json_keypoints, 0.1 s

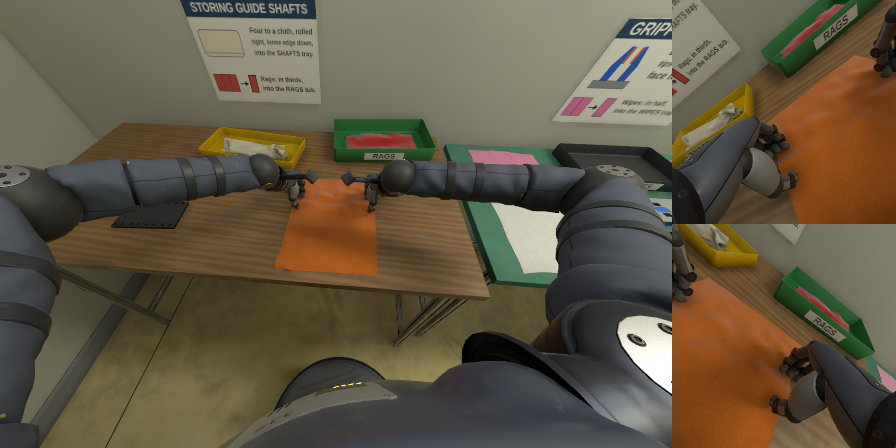R 546 -238 865, 4 6 -100, 96 -26 2, 37, tips 15 22 124, 21 74 125, 4 75 125, -13 72 122, -27 74 110. L 616 -34 865, -1 -7 -100, -93 38 -2, 35, tips 15 -23 124, 21 -72 125, 4 -74 125, -13 -71 122, -28 -73 110. Base. Head -15 52. Camera 121 -19 1361, 59 -16 -79, -26 -97 0
{"right": {"points": [541.7, -245.8, 985.0, 518.7, -230.8, 864.8, 573.6, -245.7, 865.9], "thumb": [15.0, 22.3, 123.8], "index": [20.9, 74.0, 124.8], "middle": [3.9, 74.5, 124.8], "ring": [-12.8, 72.1, 121.6], "little": [-27.5, 74.3, 109.6]}, "left": {"points": [616.9, -25.3, 985.1, 590.3, -23.6, 864.9, 641.1, -44.5, 865.9], "thumb": [15.2, -23.3, 123.9], "index": [21.0, -72.3, 125.3], "middle": [3.7, -74.2, 125.0], "ring": [-12.7, -71.4, 121.9], "little": [-27.6, -73.3, 109.6]}, "base": [0.0, 0.0, 0.000], "head": [-0.263, 0.908]}

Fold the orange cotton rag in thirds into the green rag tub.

{"right": {"points": [538.1, -244.8, 982.8, 526.2, -232.8, 862.6, 561.0, -242.3, 863.7], "thumb": [16.6, 37.3, 121.1], "index": [20.9, 66.8, 124.0], "middle": [3.9, 69.5, 123.8], "ring": [-12.8, 70.1, 121.6], "little": [-27.5, 71.8, 109.6]}, "left": {"points": [613.6, -23.4, 981.9, 597.9, -26.1, 861.8, 628.7, -38.7, 862.7], "thumb": [16.7, -38.3, 120.4], "index": [21.0, -63.9, 123.5], "middle": [3.7, -68.2, 124.0], "ring": [-12.7, -67.4, 121.9], "little": [-27.6, -69.3, 109.7]}, "base": [-0.1, 0.0, 0.000], "head": [-0.261, 0.906]}
